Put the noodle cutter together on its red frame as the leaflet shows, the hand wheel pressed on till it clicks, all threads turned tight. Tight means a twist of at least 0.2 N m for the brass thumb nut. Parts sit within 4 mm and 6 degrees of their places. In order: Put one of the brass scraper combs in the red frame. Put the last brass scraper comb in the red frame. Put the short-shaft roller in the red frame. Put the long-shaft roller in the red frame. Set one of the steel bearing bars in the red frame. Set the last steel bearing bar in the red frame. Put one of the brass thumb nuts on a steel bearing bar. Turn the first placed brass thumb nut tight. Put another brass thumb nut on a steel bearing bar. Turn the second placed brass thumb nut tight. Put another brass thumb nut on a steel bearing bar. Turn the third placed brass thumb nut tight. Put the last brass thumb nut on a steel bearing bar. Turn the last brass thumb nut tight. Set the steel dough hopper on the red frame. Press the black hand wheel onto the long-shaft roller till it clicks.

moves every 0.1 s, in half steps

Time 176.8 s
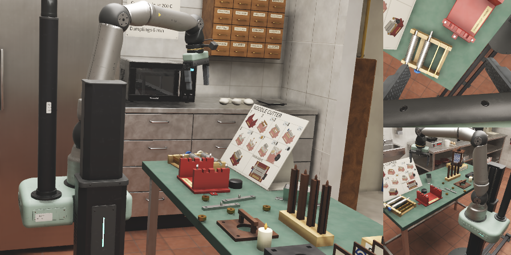C511 R510556735514599502444510418110e438499670

R500500500500500500460
R501504503502506501460
R498512506505516503460
R498524513510536507460
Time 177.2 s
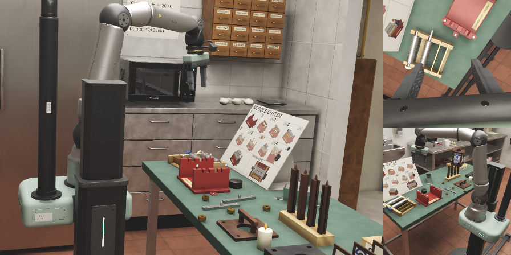C511 R510558736513599504436511424053e438499670

R496538519515556510460
R497548525518570513483
R498552528520580516500
R497554529518582520500
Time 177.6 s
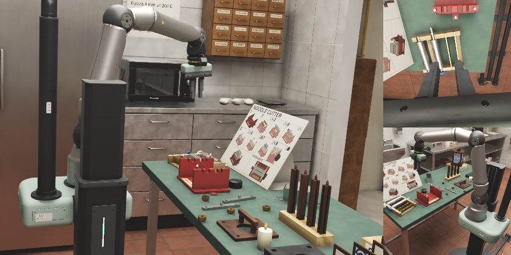C511 R510568741506599513405510471022e440499672

R497554529517582521500
R497554529516582523500
R495554528513582526500
R497554529512582528500
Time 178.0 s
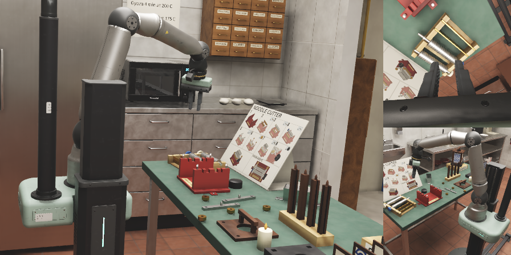C511 R509581748498598522406491534022e444501676

R497552529511580530500
R496554527510580531500
R497552529508580535500
R497552529507578536500
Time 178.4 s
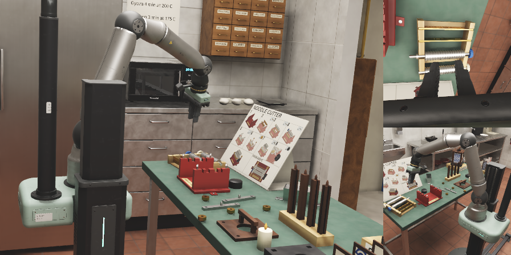C511 R508593754490594532448468579022e449503681

R497554529505576538500e531514519
R498554528502576540500
R498552528500576542500
R494552530499574543500
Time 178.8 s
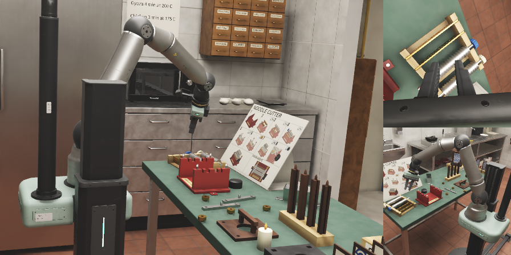C511 R507605761483590541512461591022e456507686

R496552527498574545500
R498552528497572547500
R497552529496570548500
R498554528495568550500
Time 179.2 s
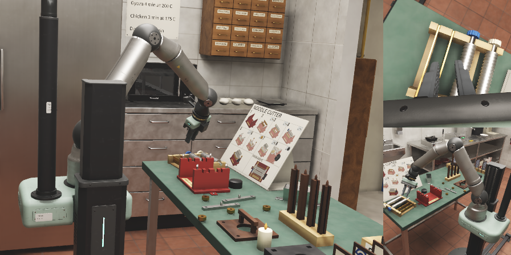C511 R507616767476583550570480568022e462512693

R497554525494562547500
R496548519495544535500
R498538511496524519500
R501522503500510507500
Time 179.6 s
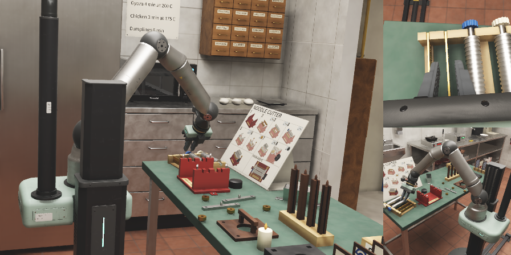C511 R506626771472579554589500546022e468518699

R500508500
R500500500500500500500
hold
R500500500
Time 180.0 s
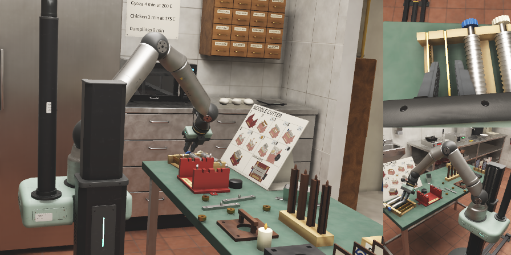C511 R506627771472579555589500545022e469519699

R500508500
R499520502
R499536502
R497548501
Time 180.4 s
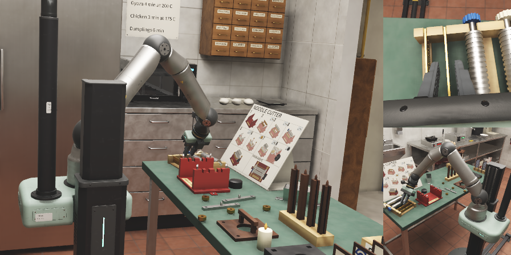C511 R506632771472579555589500545022e471521700

R500544500
R500530500
R500514500
hold
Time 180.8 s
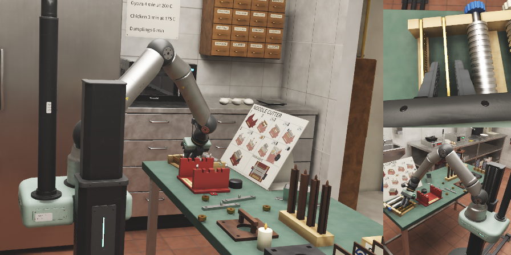C511 R506638771472579555589500545022e474524702

hold
R500500500500500500478
hold
hold
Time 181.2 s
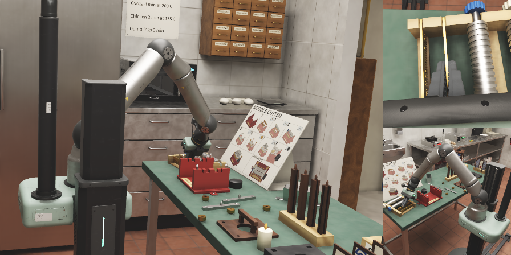C511 R506638771472579555589500545004e474524702

hold
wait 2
R500488500
R500472500
R502450494
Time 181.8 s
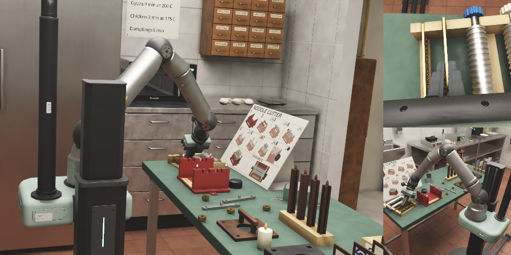C511 R506634771472579554589500545004e473523701

R506430485500502500500
R514424466500504500500
R520430446500506500500
R528448427500506500500
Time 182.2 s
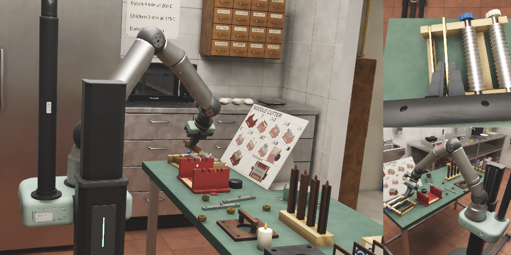C511 R510618762475579556591500542004e466514694

R532468415500506500500e495478451
R534480412500506500500
R535486410500504500500
R535488410500504500500
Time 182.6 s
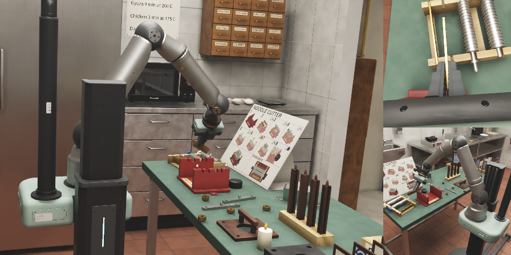C511 R517614742477579557592499538004e465510684

R536490409499506502500
R535494407499506502500
R535502410500506500500
R531516420500504500500
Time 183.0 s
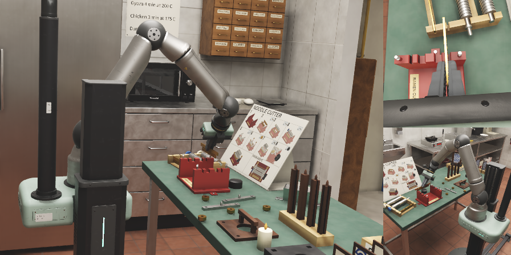C511 R525613721480579558594500534004e467510678

R524530434500504500500
R515532461
R506526485
R502516497
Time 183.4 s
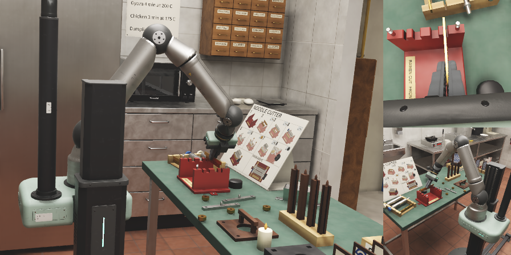C511 R528619714480579558595500532004e472512676

hold
hold
hold
R500502500
R503506499
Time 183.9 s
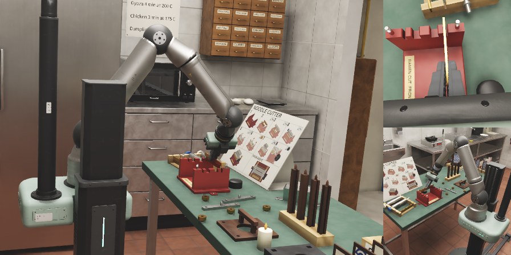C511 R528620714480579558595500532004e473512676

R503510499
R501510498499502502500
R500510500
R500510500500500500500
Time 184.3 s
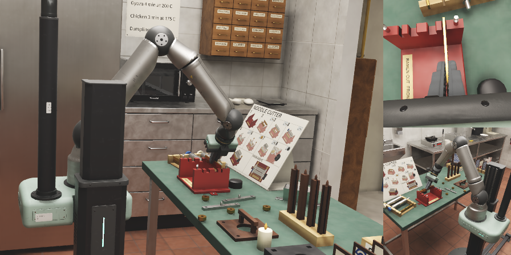C511 R528623714480579558595501532004e474514677

R500510500
R500512500
R500510500
R500506500
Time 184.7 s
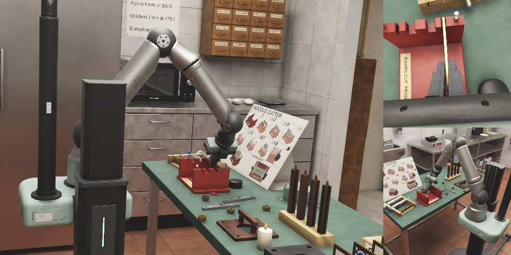C511 R528625714480579558595500532004e476515677

hold
hold
R500498500500500500519
hold
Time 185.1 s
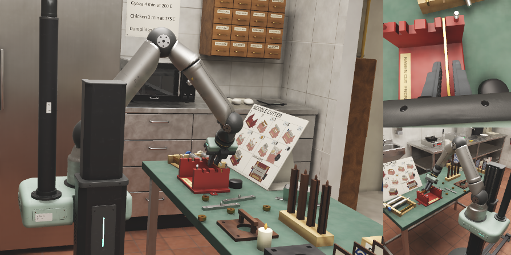C511 R528625714480579558595500532023e476515677

R500500500
hold
hold
R500492500
R500478500
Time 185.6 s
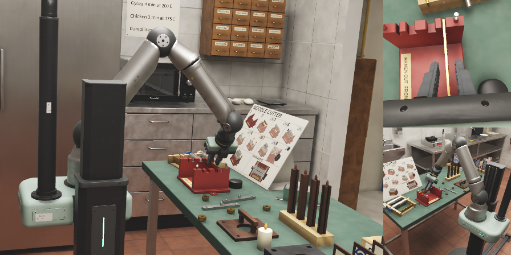C511 R528624714480579558595500532023e475514677

R495456507500498500500
R487438518500496500500
R475444543500496500500
R459466569500494500500
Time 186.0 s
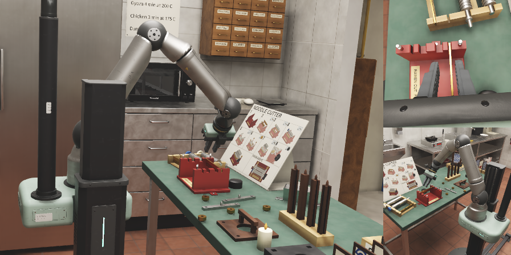C511 R524613721479579557594500534023e468510677

R450490587500492500500
R449508591500492500500e484496520
R448518593500494500500
R447520590500494500500
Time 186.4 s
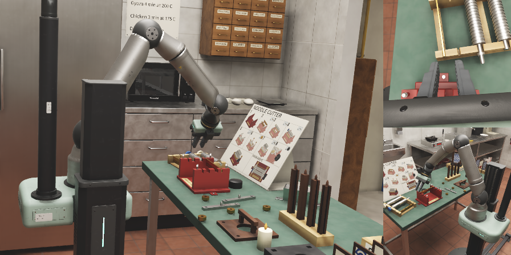C511 R512615741476579556592500540023e463509682

R446520592500494500500
R449524591501494498500
R451530585501494498500
R457536577500496500500
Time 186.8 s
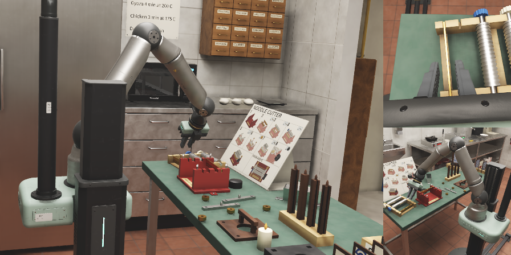C511 R502620759474580555590500544023e462511690

R469538556502498501500
R482534529
R493522510
hold
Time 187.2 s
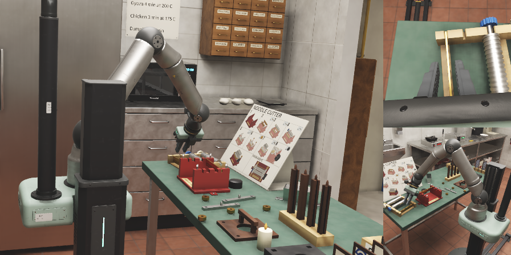C511 R498627767473579555590500544023e465515696

hold
hold
hold
R500512500498498499500
R502526501
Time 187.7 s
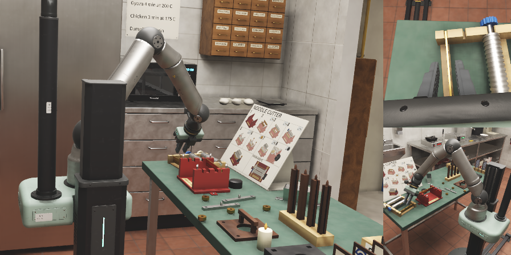C511 R498627767473579555590500545023e465515696

R502542501
R501548498
R500538500
R500524500
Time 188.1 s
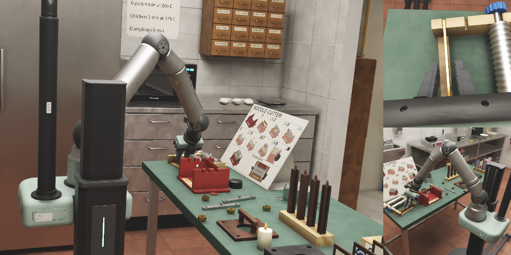C511 R498637767473580554589500545023e470520699

hold
hold
R500500500
R500500500500498500478
